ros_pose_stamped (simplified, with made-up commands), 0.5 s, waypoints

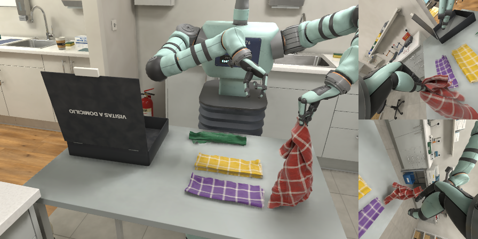R 452 65 296, 57 -5 -82, 11 99 2, 13, tips 13 22 105, 13 57 105, 6 37 62. L 569 198 267, 6 -9 -99, -39 91 -10, 0, tips 13 -33 106, 14 -44 106, 6 -38 52. Base. Camera 1310 -8 598, -89 -18 -43, -20 98 1
right_pose: {position: {x: 0.4519, y: 0.0650, z: 0.2956}, orientation: {x: 0.055, y: 0.953, z: -0.007, w: 0.298}}
right_gripper: {position: 0.0125}
right_thumb: {thumb_x: 0.0126, thumb_y: 0.0218, thumb_z: 0.1048}
right_index: {index_x: 0.0126, index_y: 0.0569, index_z: 0.1054}
right_middle: {middle_x: 0.0057, middle_y: 0.0370, middle_z: 0.0622}
left_pose: {position: {x: 0.5690, y: 0.1981, z: 0.2674}, orientation: {x: -0.202, y: 0.978, z: -0.048, w: 0.019}}
left_gripper: {position: 0.0000}
left_thumb: {thumb_x: 0.0126, thumb_y: -0.0333, thumb_z: 0.1060}
left_index: {index_x: 0.0138, index_y: -0.0440, index_z: 0.1057}
left_middle: {middle_x: 0.0056, middle_y: -0.0382, middle_z: 0.0522}
base: {forward: 0.0000, left: 0.0000, turn_left: 0.000}

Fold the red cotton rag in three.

right_pose: {position: {x: 0.4447, y: 0.0809, z: 0.3096}, orientation: {x: -0.055, y: 0.929, z: 0.028, w: 0.366}}
right_gripper: {position: 0.0126}
right_thumb: {thumb_x: 0.0125, thumb_y: 0.0211, thumb_z: 0.1046}
right_index: {index_x: 0.0127, index_y: 0.0570, index_z: 0.1054}
right_middle: {middle_x: 0.0056, middle_y: 0.0370, middle_z: 0.0623}
left_pose: {position: {x: 0.5530, y: 0.1835, z: 0.3054}, orientation: {x: -0.212, y: 0.977, z: -0.009, w: 0.003}}
left_gripper: {position: 0.0006}
left_thumb: {thumb_x: 0.0137, thumb_y: -0.0492, thumb_z: 0.1009}
left_index: {index_x: 0.0158, index_y: -0.0309, index_z: 0.1011}
left_middle: {middle_x: 0.0056, middle_y: -0.0382, middle_z: 0.0521}
base: {forward: 0.0001, left: 0.0000, turn_left: 0.000}
